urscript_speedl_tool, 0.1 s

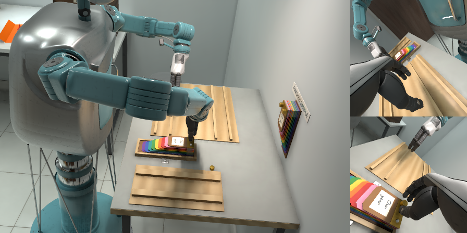R 113 746 994, 0 100 -1, 17 1 98, 21, tips 15 29 124, 24 65 125, 6 65 126. L 52 710 1245, 0 100 0, 5 0 100, 65, tips 15 -7 124, 21 -86 125, 4 -86 125. Base. Camera 808, 4 56 83, 100 -7 0

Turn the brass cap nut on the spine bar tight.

speedl(in_tool([0.005, -0.003, 0.002, 0.02, 0.00, -1.78]), a=5) # right
rq_move(199) # right
set_thumb([0.000, 0.000, 0.000]) # right
set_index([0.000, 0.000, 0.000]) # right
set_middle([0.000, 0.000, 0.000]) # right
speedl(in_tool([0.000, 0.000, 0.000, 0.00, 0.00, 0.00]), a=5) # left
rq_move(82) # left
set_thumb([0.000, 0.000, 0.000]) # left
set_index([0.000, 0.000, 0.000]) # left
set_middle([0.000, 0.000, 0.000]) # left
set_base([0.000, 0.000, 0.00])
